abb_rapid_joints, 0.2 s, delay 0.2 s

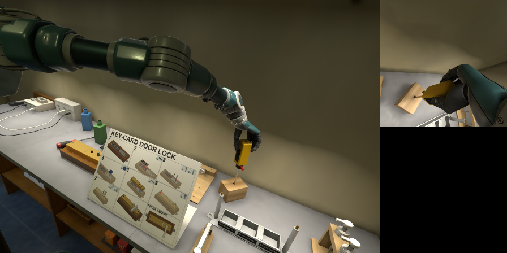R joints 92 74 -120 60 -109 38 -138, 523 -677 259, -10 -12 -99, 77 -63 0, 35, tips 23 20 125, 21 71 126, 4 69 126, -13 66 121, -28 65 109. Torso joints 909. Base. Camera -179 -702 637, 84 33 -42, 41 -91 11
MoveAbsJ [92.0,73.6,-120.4,59.9,-108.8,37.8,-138.5], vmax, fine, tool0;
g_MoveTo 34.9;
Set_thumb [23.3,20.1,124.7];
Set_index [21.0,71.1,126.0];
Set_middle [4.2,69.0,125.9];
Set_ring [-12.9,66.1,120.7];
Set_little [-28.0,65.0,108.9];
Set_torso [908.8];
Set_base [0.0,0.0,0.0];

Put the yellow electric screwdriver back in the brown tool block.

MoveAbsJ [91.4,73.3,-120.3,59.3,-108.1,37.1,-139.2], vmax, fine, tool0;
g_MoveTo 20.0;
Set_thumb [20.7,53.2,113.6];
Set_index [20.1,51.7,120.5];
Set_middle [4.6,60.9,123.5];
Set_ring [-12.4,61.4,119.1];
Set_little [-28.0,65.4,108.9];
Set_base [0.0,-0.1,0.0];
